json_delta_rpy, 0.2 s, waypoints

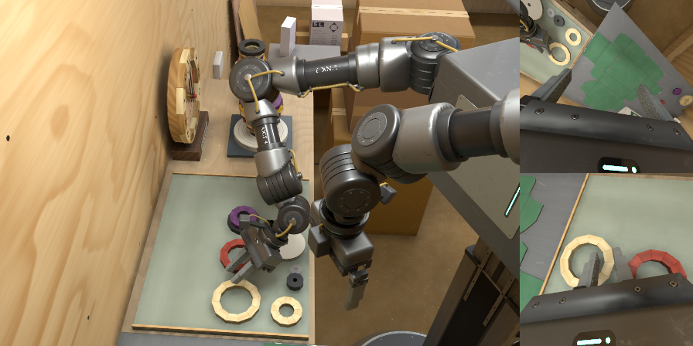R 534 -216 63, 71 1 -70, 1 -100 -1, 25. L 454 59 396, 0 0 -100, 0 100 0, 110. Base. Camera 741 461 1091, -26 -66 -70, -93 37 0

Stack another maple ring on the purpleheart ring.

{"right": {"position": {"x": 6.8, "y": 0.5, "z": -12.2}}, "left": {"position": {"x": -0.1, "y": 0.1, "z": -0.1}}, "base": {"forward": -0.1, "left": 0.0, "turn_left": 0.0}}
